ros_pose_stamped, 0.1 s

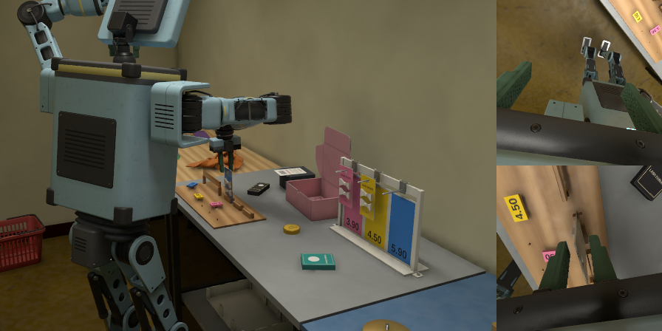R 428 -92 133, 2 -3 -100, 85 -53 3, 26. L 270 247 557, 0 0 -100, 0 -100 0, 110. Base. Camera -1227 -1265 747, 80 52 -28, 54 -84 0
right_pose: {position: {x: 0.4283, y: -0.0920, z: 0.1327}, orientation: {x: 0.875, y: 0.484, z: 0.000, w: 0.015}}
right_gripper: {position: 0.0255}
left_pose: {position: {x: 0.2697, y: 0.2470, z: 0.5572}, orientation: {x: 1.000, y: 0.000, z: 0.001, w: 0.000}}
left_gripper: {position: 0.1100}
base: {forward: 0.0000, left: 0.0000, turn_left: 0.000}

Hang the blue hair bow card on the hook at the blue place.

right_pose: {position: {x: 0.4273, y: -0.0920, z: 0.1287}, orientation: {x: 0.875, y: 0.484, z: 0.001, w: 0.015}}
left_pose: {position: {x: 0.2696, y: 0.2469, z: 0.5573}, orientation: {x: 1.000, y: 0.000, z: 0.001, w: 0.000}}
base: {forward: -0.0001, left: 0.0000, turn_left: 0.000}
